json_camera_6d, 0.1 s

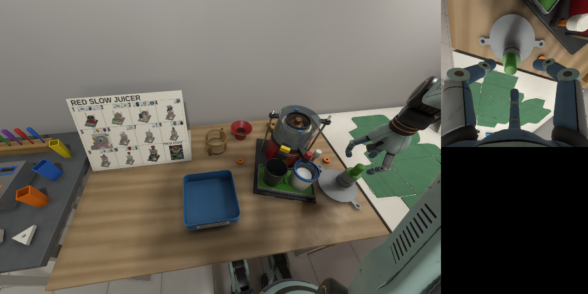R 490 43 586, -1 63 78, 5 -78 63, 72, tips 0 -44 147, 38 22 147, -38 22 147. Base. Head -8 51. Camera 644, 0 -63 -78
{"arm": {"position": [0.490, 0.043, 0.586], "rotation": [-0.999, -0.042, 0.027, 0.050, -0.778, 0.626], "gripper": 0.072, "thumb": [0.000, -0.044, 0.147], "index": [0.038, 0.022, 0.147], "middle": [-0.038, 0.022, 0.147]}, "base": [0.000, 0.000, 0.000], "head": [-0.139, 0.890]}

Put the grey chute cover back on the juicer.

{"arm": {"position": [0.498, 0.053, 0.590], "rotation": [-0.998, -0.043, 0.041, 0.059, -0.778, 0.626], "gripper": 0.072, "thumb": [0.000, -0.044, 0.147], "index": [0.038, 0.022, 0.147], "middle": [-0.038, 0.022, 0.147]}, "base": [0.000, 0.000, 0.000], "head": [-0.136, 0.890]}
